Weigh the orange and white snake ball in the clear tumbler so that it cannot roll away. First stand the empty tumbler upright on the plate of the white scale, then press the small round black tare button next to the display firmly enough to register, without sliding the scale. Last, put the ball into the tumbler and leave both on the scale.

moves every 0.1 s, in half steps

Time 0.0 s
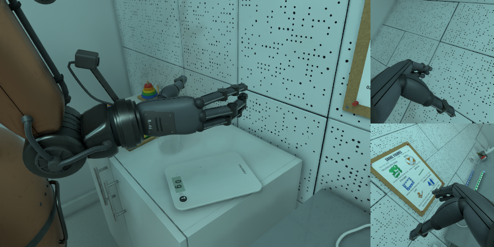C529 R506537344559494581581503441080t513490603i518589604m503590605r489590602e440471306 L462486457600498509509540409081t513510603i518411604m503411605r489410602e354460428

Rt500498500i500503499m500503500r500503499
Rt499490496i501509496m500509498r499508497
Rt499489495m500509498r499508497
Rm500507498
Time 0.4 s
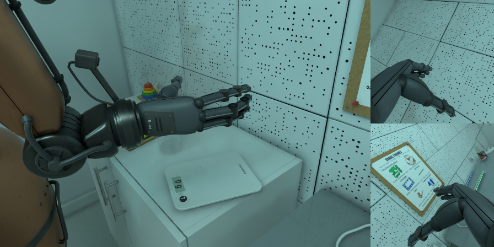C529 R506537344559494581581503441080t512481600i518596601m503598604r489597600e440471306 L462486457600498509509540409081t513510603i518411604m503411605r489410602e354460428

hold
Rm500501500
hold
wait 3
R500506514496500502500
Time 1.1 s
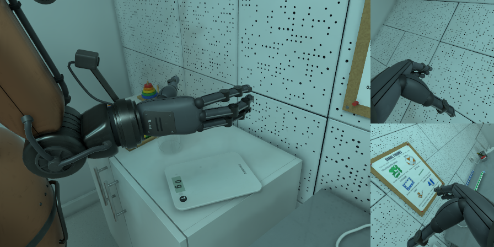C529 R506537344559494581581503441080t512478598i519597601m503599603r489598599e440471306 L462486457600498509509540409081t513510603i518411604m503411605r489410602e354460428

R500514532492500504500
R500522552487500508500
R501528569485500511500
R496536583481500513500
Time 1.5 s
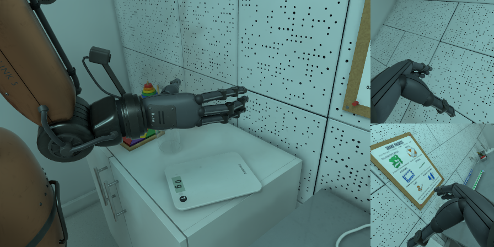C529 R506542355559504581581502441080t512478598i519597601m503599603r489598599e443472310 L462486457600498509509540409081t513510603i518411604m503411605r489410602e354460428

R492540587478500514500
R487544588477500516500
R480544588477498516500
R472546585477498516500
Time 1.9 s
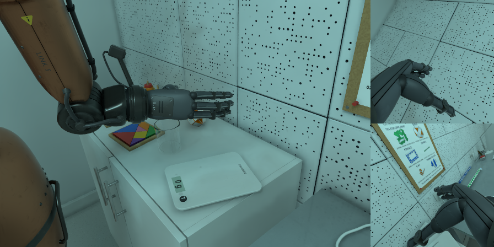C529 R503552375557524579581502441080t512478598i519597601m503599603r489598599e449475322 L462486457600498509509540409081t513510603i518411604m503411605r489410602e354460428

R467546582478500514500
R461546580480500515500
R456548577480500515500
R451548573478500514500
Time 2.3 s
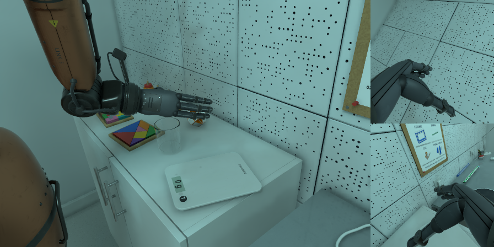C529 R494563392553543573581501441080t512478598i519597601m503599603r489598599e453480337 L462486457600498509509540409081t513510603i518411604m503411605r489410602e354460428

R449548572478500514500
R447548572480500515500
R447548572481500513500
R448548571479500512500
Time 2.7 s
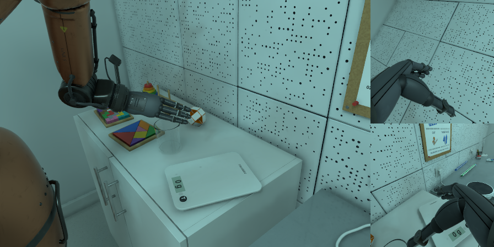C529 R482575408547559565581501441080t512478598i519597601m503599603r488598599e453486354 L462486457600498509509540409081t513510603i518411604m503411605r489410602e354460428

R451546570481498513500
R456542562482498512500
R462536551485500511500 L498498499
R471526538489500509500
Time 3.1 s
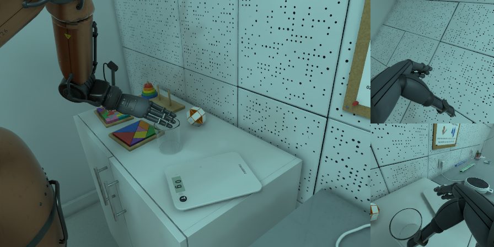C529 R472584421541572556581500441080t512478598i519597601m503599603r488598599e450493369 L462486457600498509509540409081t513510603i518411604m503411605r489410602e354460428

R482516526492500504500
R491508513
hold
hold
hold
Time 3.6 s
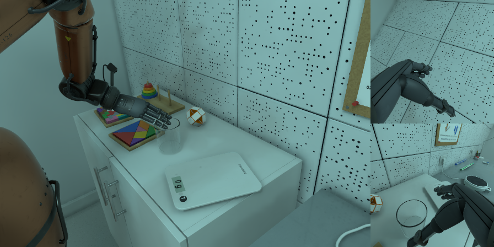C529 R470587425539575554581500441080t512478598i519597601m503599603r488598599e449495372 L462486457600498509509540409081t513510603i518411604m503411605r489410602e354460428

hold
R506510502
R511524505
R516540511
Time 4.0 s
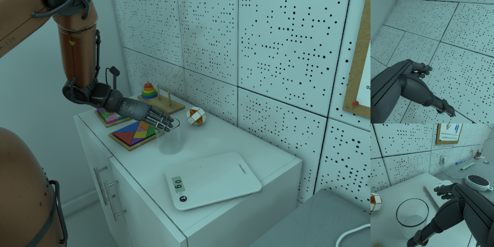C529 R471591426539575554581500441080t512478598i519597601m503599603r488598599e450497373 L462486457600498509509540409081t513510603i518411604m503411605r489410602e354460428

R522548518e516546516
R524548524
R523542526
R517530521
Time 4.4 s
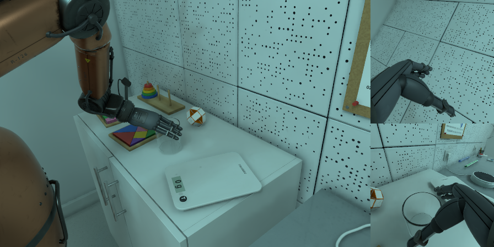C529 R476601431539575554581500441080t512478598i519597601m503599603r488598599e452507378 L462486457600498509509540409081t513510603i518411604m503411605r489410602e354459428

R510520514
R505510506
hold
hold
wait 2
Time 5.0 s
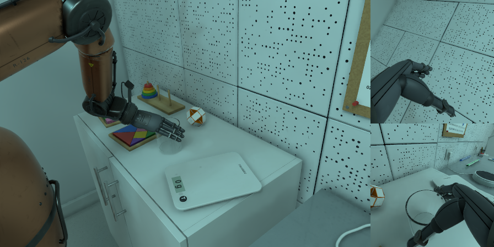C529 R477603432539575554581500441080t512478598i519597601m503599603r488598599e452510379 L462486457600498509509540409081t513510603i518411604m503411605r489410602e354459428

Rt501516507i499488505m500485502r501487503
hold
Rt501514505
Ri500499500m500495500r500493501
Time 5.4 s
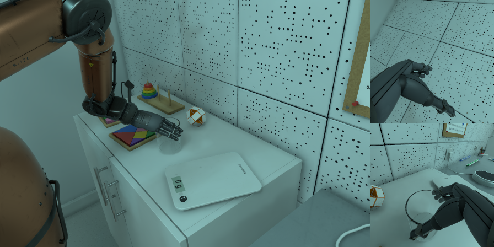C529 R477603432539575554581500441080t512490603i518588604m503585605r489586602e452510379 L462486457600498509509540409081t513510603i518411604m503411605r489410602e354459428

Rm500495500r500494500
Rt500503501m500495500
Rm500495500r500495500
Rm500495500r500495500
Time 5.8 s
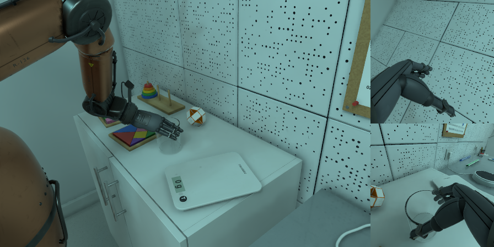C529 R477603432539575554581500441080t512490603i518589604m503580605r489579602e452510379 L462486457600498509509540409081t513510603i518411604m503411605r489410602e354459428

Rm500499500r500495500
Rt501513503i499495502m500499500r500501500
Rt501522504i499491503m500496500
Rt501528503i499487503m500493500
R500496500m500492500
